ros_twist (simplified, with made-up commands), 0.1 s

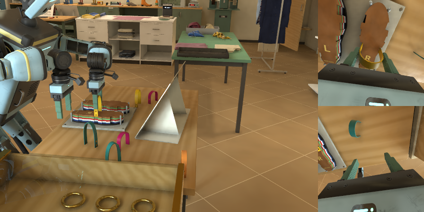R 400 -342 164, 0 0 -100, 0 -100 0, 76. L 451 -78 102, -1 0 -100, 4 -100 0, 65. Base. Camera 902 -1458 636, -11 93 -35, 99 12 2

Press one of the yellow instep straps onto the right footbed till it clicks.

right_twist: {linear: {x: 0.000, y: 0.000, z: 0.000}, angular: {x: 0.00, y: 0.00, z: 0.00}}
right_gripper: {position: 0.076}
left_twist: {linear: {x: 0.001, y: 0.000, z: -0.029}, angular: {x: 0.00, y: 0.00, z: 0.00}}
left_gripper: {position: 0.053}
cmd_vel: {linear: {x: 0.000, y: 0.000}, angular: {z: 0.00}}
